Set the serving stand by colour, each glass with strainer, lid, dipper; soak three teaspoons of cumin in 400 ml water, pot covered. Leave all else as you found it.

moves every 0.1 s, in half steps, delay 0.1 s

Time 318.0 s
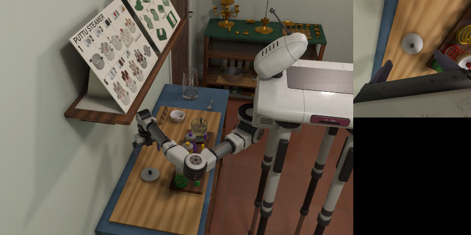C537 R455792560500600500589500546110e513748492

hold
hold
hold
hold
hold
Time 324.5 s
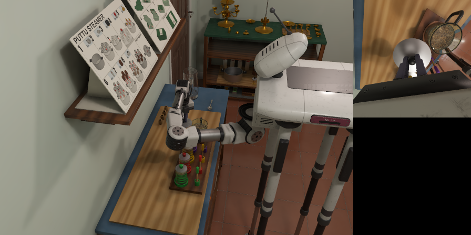C537 R504783617500600500589500546018e494737528

R539538547
R520540524
R508530508
R500518500
R500508500
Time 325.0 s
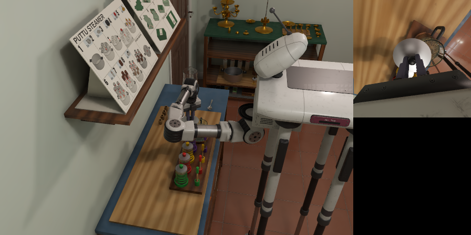C537 R512790628500600500589500546018e491739540

hold
R500500500
hold
hold
hold
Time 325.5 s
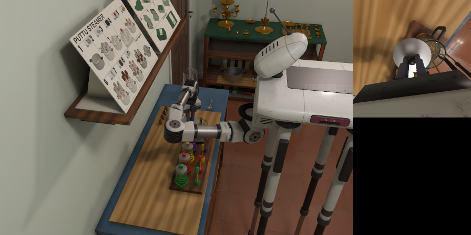C537 R512791628500600500589500546018e491739540

hold
hold
hold
hold
R500500500
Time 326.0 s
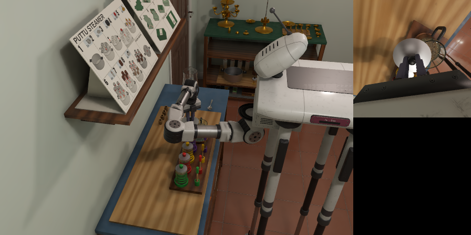C537 R512791628500600500589500546018e491739540

hold
hold
hold
hold
hold
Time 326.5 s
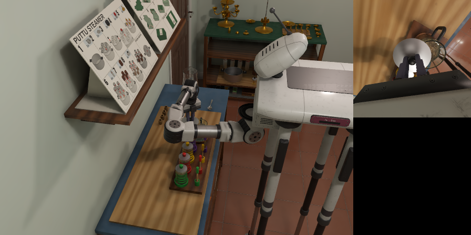C537 R512791628500600500589500546018e491739540

hold
hold
hold
hold
hold
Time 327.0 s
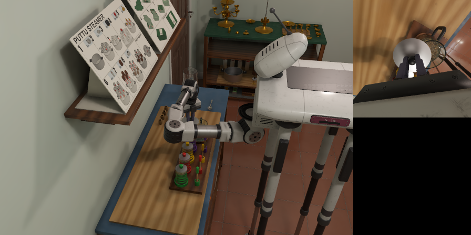C537 R512791628500600500589500546018e491739540

hold
hold
hold
hold
hold
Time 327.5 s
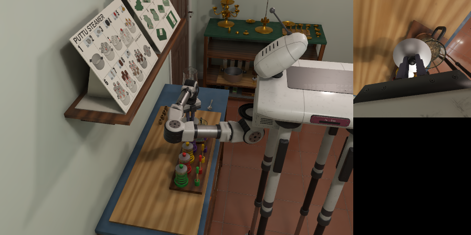C537 R512791628500600500589500546018e491739540

hold
hold
hold
hold
hold
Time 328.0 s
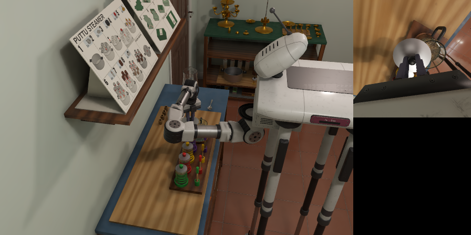C537 R512791628500600500589500546018e491739540

hold
hold
hold
hold
hold
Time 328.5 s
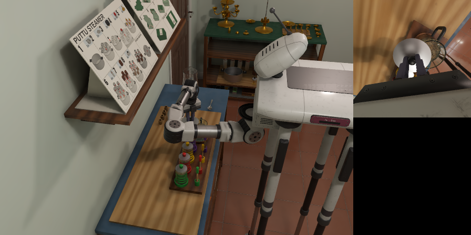C537 R512791628500600500589500546018e491739540

hold
hold
hold
R521502502
R540502502
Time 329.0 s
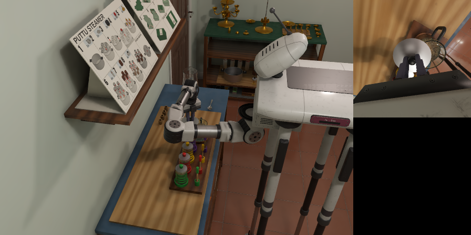C537 R512791628500600500589500546018e491739540

R555504504
R555506504
R541512505
R525516502e498500506
R513518501
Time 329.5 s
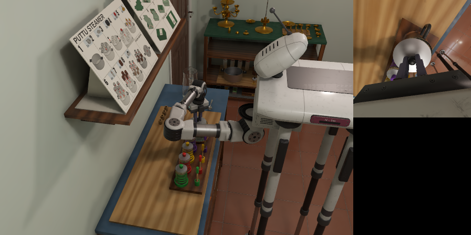C537 R524793629500600500589500546018e491740545

R504516500
R500510500
R498506499
hold
hold
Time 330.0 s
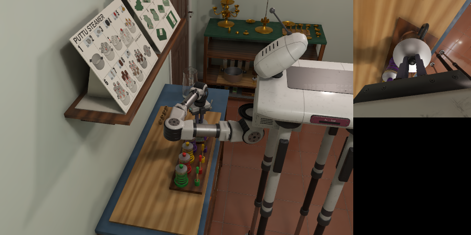C537 R525796629500600500589500546018e491741545

hold
R500500500500498500519
hold
R500500500500500500500
hold
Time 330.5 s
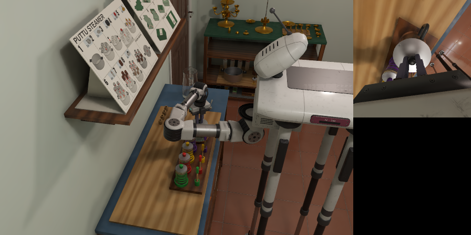C537 R525796629500600501589499546019e491741545

hold
hold
R500490500
R500470500
R498442499
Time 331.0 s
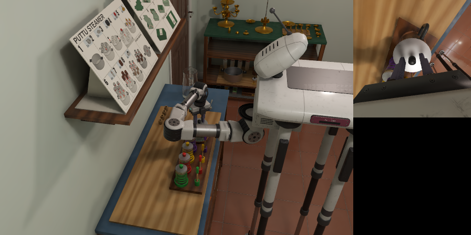C537 R525795629500600500589499546037e491741545

R497416501
R497402501e507450503
R499396502e509444504
R500404500e511448505
R500426500
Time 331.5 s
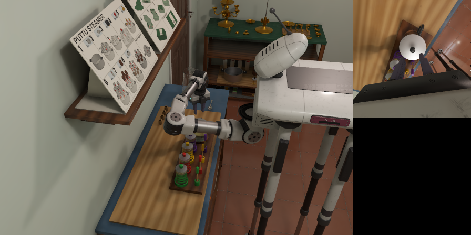C537 R525772629500600501589499546037e493728545

R500454500
R499478502
hold
hold
hold
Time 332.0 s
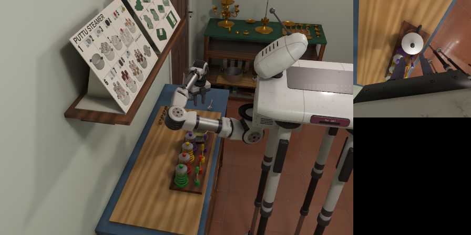C537 R525763629501600501589499546037e493725546

hold
hold
hold
hold
hold
